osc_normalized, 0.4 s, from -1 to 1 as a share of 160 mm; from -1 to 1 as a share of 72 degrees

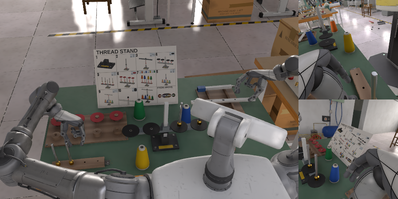R 562 -294 243, -16 45 -88, 82 56 14, 44, tips 14 21 134, 26 81 135, 7 81 136, -11 43 71. L 518 418 94, -42 -3 -91, 0 100 -3, 16, tips 15 -28 134, 16 -74 136, 7 -47 80, -11 -43 71. Base. Camera -358 210 1028, 76 -9 -64, -12 -99 -1

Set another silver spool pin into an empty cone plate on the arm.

[0.000, 0.003, 0.001, 0.000, 0.000, 0.000, 0.14, 0.000, 0.000, 0.000, 0.000, 0.000, 0.000, 0.000, 0.000, 0.000, 0.000, 0.000, 0.000, -0.135, 0.140, -0.192, 0.000, 0.000, 0.000, 0.68, 0.000, 0.000, 0.000, 0.000, 0.000, 0.000, 0.000, 0.000, 0.000, 0.000, 0.000, 0.000, 0.000, 0.000, 0.000]
